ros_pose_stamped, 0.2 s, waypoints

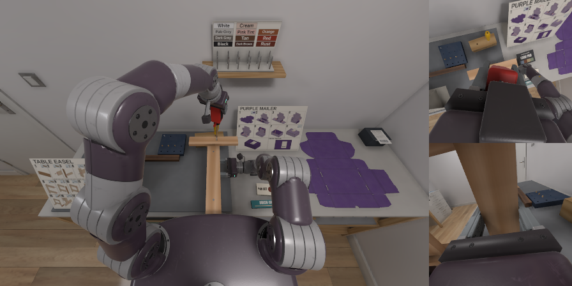R 442 -8 137, 2 100 0, 100 -2 0, 70. L 524 -29 479, 44 -21 -87, -42 -91 0, 46. Base. Head -1 53. Camera 18 -2 922, 60 -1 -80, -2 -100 0
right_pose: {position: {x: 0.4418, y: -0.0082, z: 0.1375}, orientation: {x: -0.504, y: -0.497, z: -0.504, w: 0.494}}
right_gripper: {position: 0.0697}
left_pose: {position: {x: 0.5238, y: -0.0290, z: 0.4789}, orientation: {x: 0.945, y: -0.207, z: 0.248, w: 0.057}}
left_gripper: {position: 0.0461}
base: {forward: 0.0000, left: 0.0000, turn_left: 0.000}
head: {pan: -0.022, tilt: 0.925}

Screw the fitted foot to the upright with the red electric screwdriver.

right_pose: {position: {x: 0.4417, y: -0.0081, z: 0.1376}, orientation: {x: -0.503, y: -0.499, z: -0.506, w: 0.491}}
right_gripper: {position: 0.0596}
left_pose: {position: {x: 0.5238, y: -0.0290, z: 0.4749}, orientation: {x: 0.946, y: -0.208, z: 0.243, w: 0.053}}
left_gripper: {position: 0.0362}
base: {forward: -0.0002, left: -0.0005, turn_left: 0.000}
